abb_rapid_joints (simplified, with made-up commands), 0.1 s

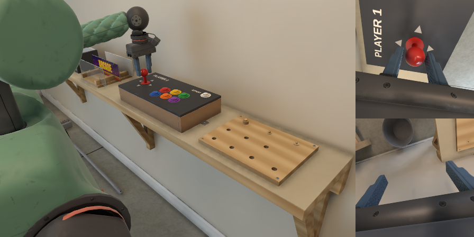R joints 138 57 -111 106 -60 102 -132, 657 -338 320, 0 0 -100, 0 100 0, 110. L joints 129 84 -112 118 101 -103 127, 576 537 121, -1 0 -100, -100 -6 1, 42. Torso joints 482. Camera 60 -426 491, 50 72 -49, 80 -60 -7
T_ROB_R: MoveAbsJ [138.0,56.6,-110.9,105.6,-60.3,102.4,-132.5], v10, fine, tool0;
T_ROB_R: g_MoveTo 110.0;
T_ROB_L: MoveAbsJ [128.6,84.3,-111.8,117.9,100.9,-103.0,127.3], v10, fine, tool0;
T_ROB_L: g_MoveTo 42.0;
Set_torso [481.8];

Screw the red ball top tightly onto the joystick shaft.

T_ROB_L: MoveAbsJ [128.6,84.3,-111.8,117.9,100.9,-103.0,127.2], v10, fine, tool0;
T_ROB_L: g_MoveTo 34.0;
